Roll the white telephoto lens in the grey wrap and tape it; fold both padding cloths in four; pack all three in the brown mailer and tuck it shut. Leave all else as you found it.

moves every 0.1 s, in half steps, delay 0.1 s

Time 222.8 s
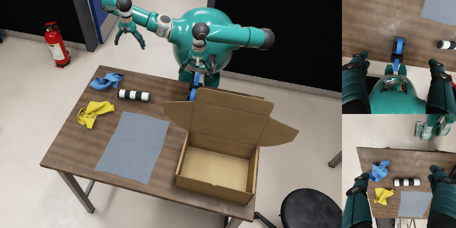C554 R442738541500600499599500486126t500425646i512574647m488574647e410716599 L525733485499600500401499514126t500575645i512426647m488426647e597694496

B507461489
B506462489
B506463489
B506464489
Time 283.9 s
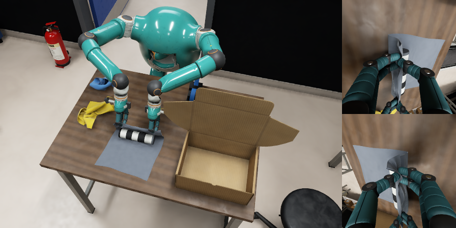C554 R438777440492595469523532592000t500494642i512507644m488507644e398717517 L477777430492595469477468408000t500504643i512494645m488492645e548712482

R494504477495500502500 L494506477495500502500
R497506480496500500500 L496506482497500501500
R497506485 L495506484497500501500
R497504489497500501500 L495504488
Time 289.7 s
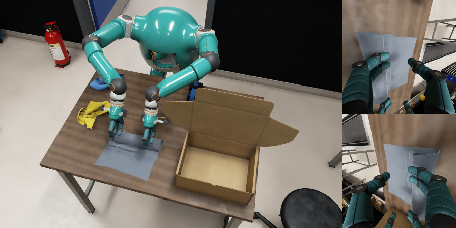C554 R433771421487585449521553582039t500472646i512527646m488529647e403718515 L472772411487585449480447418038t500528646i512473647m488472647e542714481

Rm500499500
R500498500
L500500500
hold
Rt500499500i500501500 L499500502
L501502507
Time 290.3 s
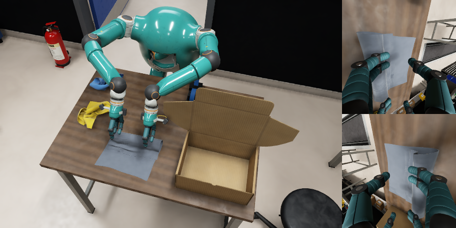C554 R433770421487585449521553582039t500471646i512527646m488528647e403717515 L472770412487585449480447417040t500529646i512472647m488472647e542713482

R501500503t500498500i500502500m500502500 L502504514
L504504522497500501500
R502498505t500497500i500503500m500503500 L505506530
R503500508498500499500 L507506539497502501500
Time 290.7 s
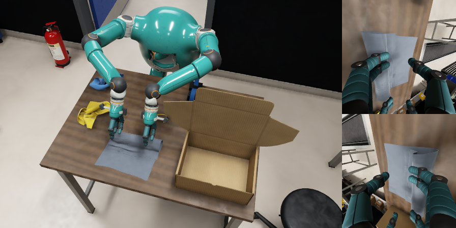C554 R433770422487585449521553582042t500470646i512529646m488529647e402717515 L473771414487585448480447418040t500529646i512472647m488472647e544712482

R504500513t500496500i500504500m500504500 L510504546
R507500517i500504500 L511504553497500501500e528476512
R510500521499500502500t500496500i500504500m500504500 L512504560496500500500e527474514
R512502524497500501500t500497500i500504500m500504500 L514500564e527476514
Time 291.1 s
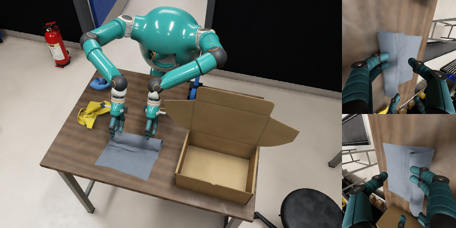C554 R435770424487584448521554582049t500466646i512532646m488532647e400716516 L474772424486583447480445419040t500529646i512472647m488472647e550708484

R516504531496500500500t500496500i500504500m500504500 L516498565497500501500
R522510541497500501500i500504500m500504500 L519494564
R526514545496500503500t500496500i500504500m500504500 L520492562
R529516544t500496500i500504500m500504500 L521490560497500501500
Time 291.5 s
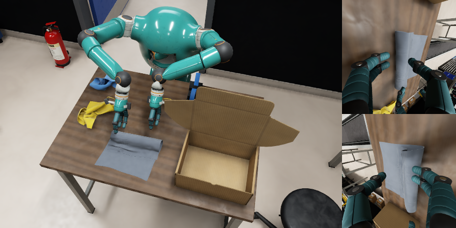C554 R438771431487583446521556580057t500462645i512536646m488536647e398714519 L478772438486582444480443421040t500529646i512472647m488472647e556703487

R532516539496500500500t500496500i500504500m500504500 L523488559e527478518
R531514523496500500500 L526486554498500499500e528478519
R529512508t500497500i500503500m500503500 L529482549498500499500
R528512499499500502500e523498490 L533478542e542500510
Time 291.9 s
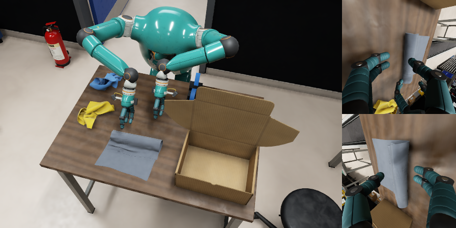C554 R444774439486581443520559578065t500458645i512541646m488541647e397713519 L483769451485581443480441422040t500529646i512472647m488472647e562699490

R528510494t500498500i500502500m500502500 L539474538500500500500e549508510
R528508490497500501500i500502500m500502500 L543470535499500502500e555514510
R528508490t500498500i500502500m500502500 L545466535e556510518
R524508488i500502500m500502500 L549466532498500499500e556508522
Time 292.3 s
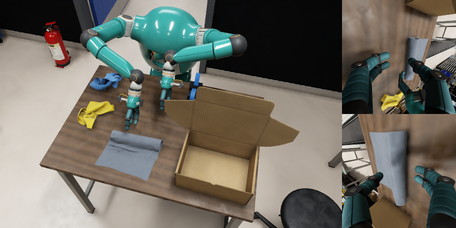C554 R450776438485580442520560578069t500456645i512542646m488542647e402713517 L490764458485580442480440423040t500529646i512472647m488472647e572700493

R522506489498500499500 L546466528e552514518
R513504493 L529480517e533528501
Le513538484
L500502500500500500500e500542478
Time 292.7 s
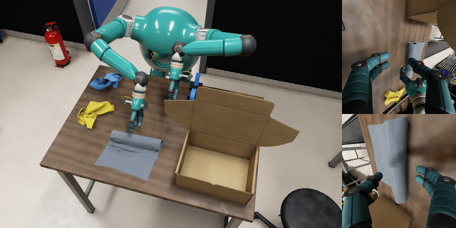C554 R455777436485579441520561577072t500455645i512544646m488544647e406714515 L500757465485579441480439423040t500529646i512472647m488472647e583704496

Le500542478
Le498542479
Le494546477
Le491546478
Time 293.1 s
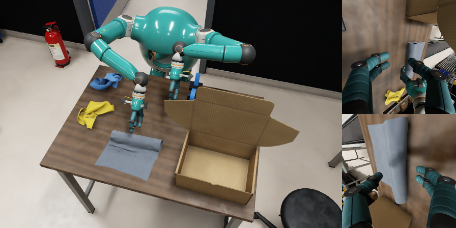C554 R455777436485579441520561577072t500455645i512544646m488544647e406714515 L500757466485579441480439423040t500529646i512472647m488472647e583713491

L498500499e489546478
Le488544480
Le488548480
Le486554479
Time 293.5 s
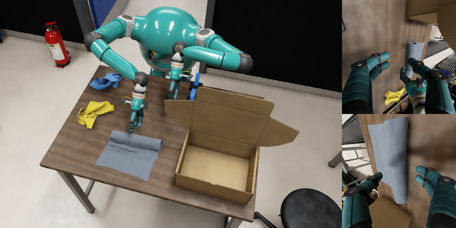C554 R455777436485579441520561577072t500455645i512544646m488544647e406714515 L500757465485579441480439423040t500529646i512472647m488472647e581723487

Le480556478
R504500497t500499500i500501500m500501500 L505496503e488540489
R507504495499500502500 L526488516e517508506
R509504491 L544476527497498501500e538482522
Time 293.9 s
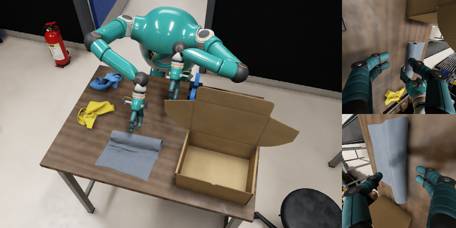C554 R455777435485580441520561577073t500455645i512544646m488544647e406714514 L500757466484579441480439423040t500529646i512472647m488472647e579733483

R507506490t500499500m500501500 L552474534e548476529
R505512491 L552480534498500499500
R504510493498500499500 L551482533
R501510494 L548484529
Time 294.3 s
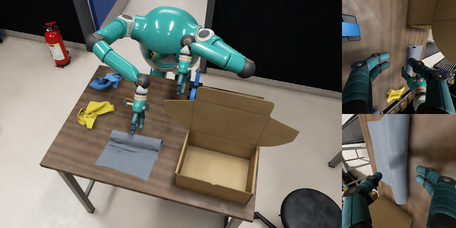C554 R457779433485579441519561577074t500454646i512545646m488545647e409715513 L510752472485578440481438424040t500529646i512472647m488472647e588729489

R501506494 L537488524500500500500
R501504494 L525492517498502499500e518514509
R500504496 L520492513e479562471
R500506496 L517496506502498501500e471572465
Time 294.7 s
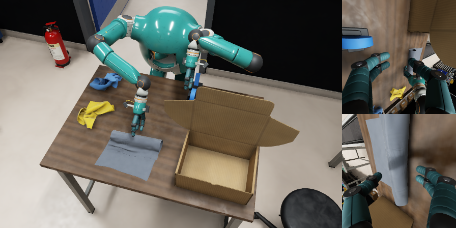C554 R457780432485579440520562576074t500454646i512545646m488545647e410717512 L519749478484577439480437425040t500529646i512472647m488472647e596728495

R500506496 Le482536482
hold
hold
hold
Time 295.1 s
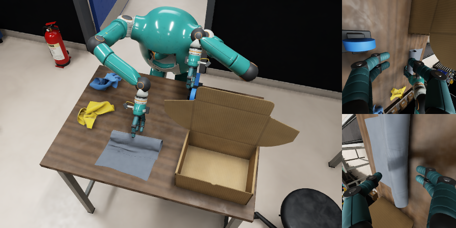C554 R457781431485579440520562576074t500454646i512545646m488545647e410717512 L521749479484578439481437424040t500529646i512472647m488472647e592737490

hold
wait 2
R500498500
hold
hold
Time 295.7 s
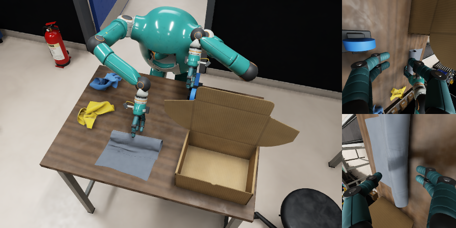C554 R457781431485579440520562576074t500454646i512545646m488545647e410717512 L521749479484578439481437424040t500529646i512472647m488472647e592737490

hold
R499502497t500501500i500499500m500499500
R498504495t500504500i500496500m500496500
R498508490t500507500i500495500m500495500
R499510488t500503500i500497500m500497500
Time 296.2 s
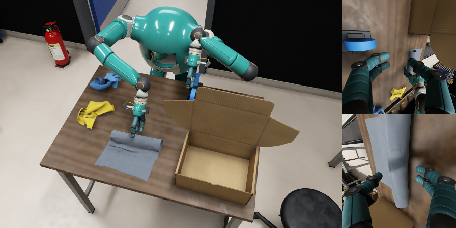C554 R457782431485579440520562576071t500455646i512543646m488544647e410718512 L521749479484578439481437424040t500529646i512472647m488472647e592737490

R499512488t500504500i500496500m500496500
R497512489t500512498i500489499m500490499
R497512489t500504500i500497500m500497500
R497512489t500498500i500501500m500501500
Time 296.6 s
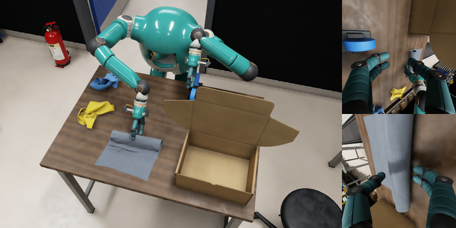C554 R456784428485579440520562576055t500464645i512536646m488537646e411720511 L521749479484578439481437424040t500529646i512472647m488472647e592737490

R497510492
R500508496
hold
R500502500
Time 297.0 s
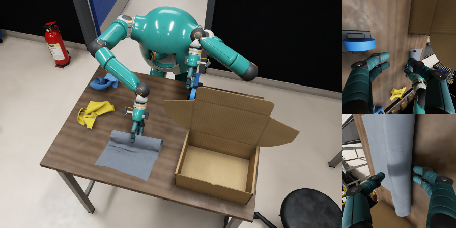C554 R456786427485579440519562576062t500460645i512539646m488539647e412721510 L521749479484578439481437424040t500529646i512472647m488472647e592737490

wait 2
Rt500508500i500492500m500492500
Rt500512500i500488500m500488500
Rt500512500i500488500m500488500
Rt500512500i500488500m500488500
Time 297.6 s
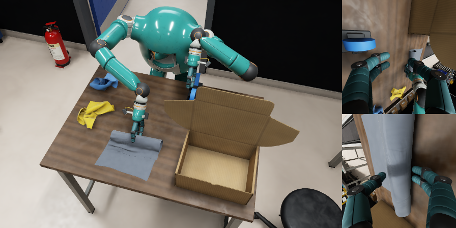C554 R456786427485579440520562576052t500465645i512534646m488534647e412722510 L521749479484578439481437424040t500529646i512472647m488472647e592737490

Rt500504499i500498499m500497499
Rt500511497i500493498m500492498
Rt500518495i500488497m500487497
Rt500519495i500487497m500486497
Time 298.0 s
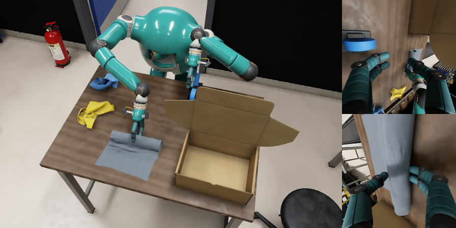C554 R456786427485579440520562576046t500468646i512530647m488530647e412722510 L521749479484578439481437424040t500529646i512472647m488472647e592737490

R500502500502500501500
Rt500517496m500488497
Rt500512497i500492499m500491498 L501500498
Rt500507499i500496500m500495499
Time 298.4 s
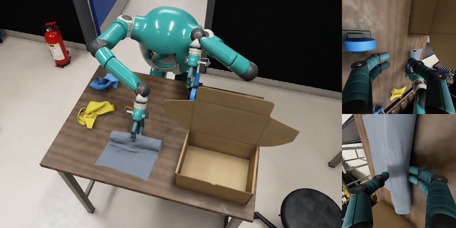C554 R456785427485579440519562576042t500470645i512528646m488529647e412721510 L521749479484578439481437424040t500529646i512472647m488472647e592737490

Ri500497500
hold
R500500500i500496499 L499498497
Rt500509498i500495499m500494499
R501502498t500510498i500494499m500494499
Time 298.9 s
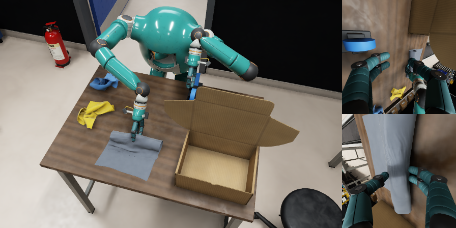C554 R456785427485579440519561576042t500469646i512528646m488529647e412721510 L521748478484578439481437424040t500529646i512472647m488472647e592737490

Rt500510498m500493499
R500500500t500511497i500493498m500492498
Rt500512497i500492498m500491498
Rt500513497i500491498m500491498
Rt500508498i500495499m500494499
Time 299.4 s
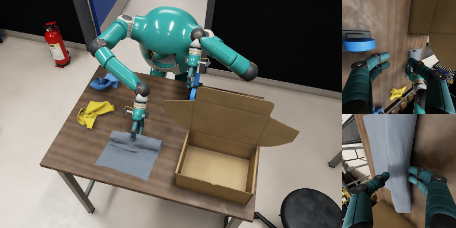C554 R456785427485579441519561577040t500471645i512527646m488528646e412721510 L521748478484578439481437424040t500529646i512472647m488472647e592737490

Rt500506499i500497500m500496500
R499506497503500499500
R499508497505500498500m500496499
R499508497508500497500t500503499i500499499m500499499
R499508497510500498500t500498500i500503500m500503500
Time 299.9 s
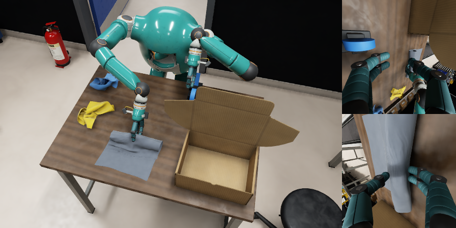C554 R456785427485580442520560577040t500471645i512527646m488528647e412721510 L521748479484578439481437425040t500529646i512472647m488472647e592737490

R499508497510498498500t500489500i500513500m500512500
R499506497508498497500t500488500i500514500m500513500
Rt500489500i500511500m500510500
Rt500495500i500505500
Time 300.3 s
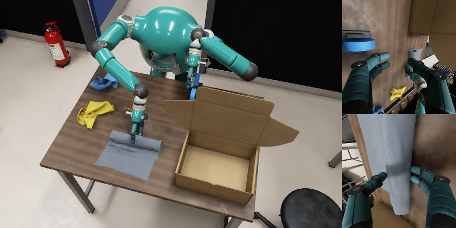C554 R456786426487584447520555581057t500462645i512536646m488536647e413723510 L521748478484578439481437424040t500529646i512472647m488472647e592737490

R500498500t500499500i500501500
Rt500501500
hold
Rt500501500
hold
R499502497503502499500
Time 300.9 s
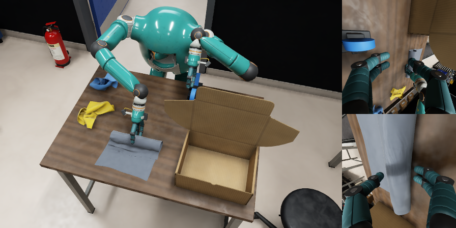C554 R456786426487584447520554581065t500458645i512540646m488540647e413723510 L521748478484578439481437424040t500529646i512472647m488472647e592737490

R498502495507502499500
R498504495510500498500
R499506493513500497500
R499506493513500496500
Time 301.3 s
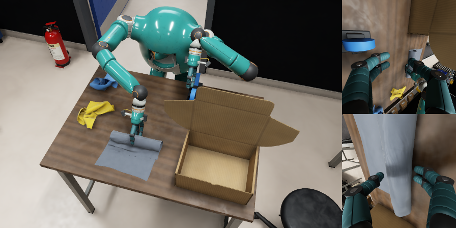C554 R455786425488586451521551584065t500458645i512540646m488540647e414724509 L521748478484578439481437424040t500529646i512472647m488472647e592737490

R499506493513500496500
R498504495510500498500
R499504497507500499500
hold
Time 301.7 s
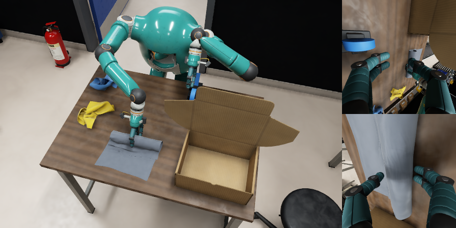C554 R455788424489591459522542588065t500458645i512540646m488540647e418727508 L521748478484578439481437424040t500529646i512472647m488472647e592737490

R501500498
hold
hold
R500500500t500505500i500495500m500495500
Rt500512500i500488500m500488500
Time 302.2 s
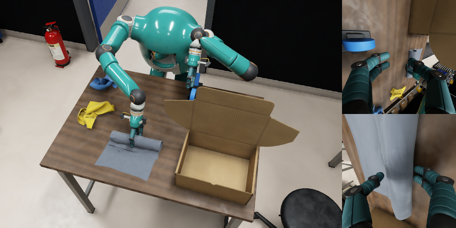C554 R455788424490591461522541589065t500458645i512540646m488540647e418727507 L521748478484578439481437424040t500529646i512472647m488472647e592737490

Rt500512500i500488500m500488500
Rt500512500i500488500m500488500
Rt500506500i500496500m500495500
Rt500508498i500495499m500494499
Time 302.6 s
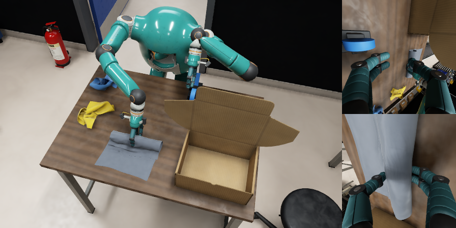C554 R455788424490591461522541589050t500465646i512532647m488532647e418727507 L521748478484578439481437424040t500529646i512472647m488472647e592737490

Rt500515496i500490498m500489498
Rt500519495i500487497m500486497
Rt500519495
hold
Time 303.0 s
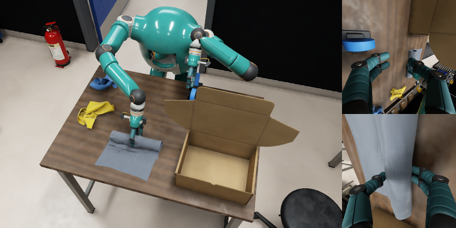C554 R455788424490591461522541589049t500466646i512532647m488532647e418727507 L521748478484578439481437424040t500529646i512472647m488472647e592737490

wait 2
R500500504503500499500
R501498507
R503498511505500498500
R503496515508500497500
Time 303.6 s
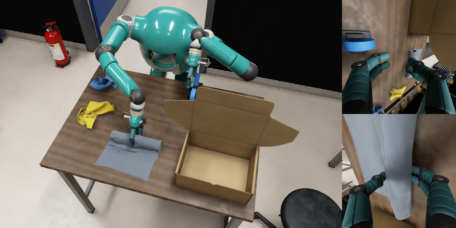C554 R455788425490592462523539589049t500466646i512532647m488532647e418727507 L521748478484578439481437424040t500529646i512472647m488472647e592737490

R505496521511500497500
R505496525513500497500
R509496531513500496500
R509496534515500497500
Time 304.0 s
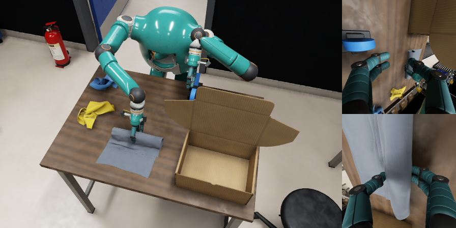C554 R456788430492595470523531592049t500466646i512532647m488532647e418727508 L521748478484578439481437424040t500529646i512472647m488472647e592737490

R510498537515500497500
R509498539516500495500
R508496540518502496500
R511498539517500498500
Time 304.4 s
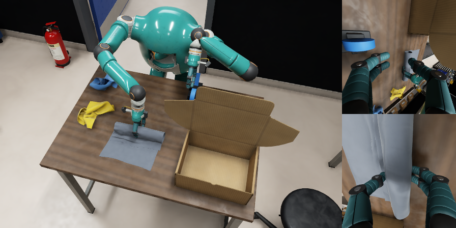C554 R458787438495598481524520595049t500466646i512532647m488532647e416726508 L521748478484578439481437424040t500529646i512472647m488472647e592737490

R513498540515500497500
R510498541516500495500
R510498541518500496500
R510496541518500496500
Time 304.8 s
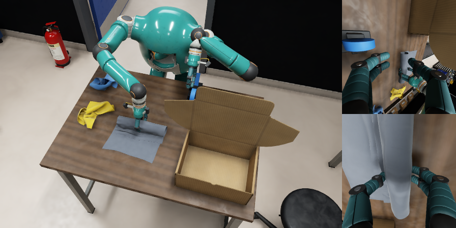C554 R461787447498600493525507597049t500466646i512532647m488532647e415726508 L521748478484578439481437424040t500529646i512472647m488472647e592737490

R510496541516500495500
R510498541515500497500
R510498541517500498500
R512498542518500496500
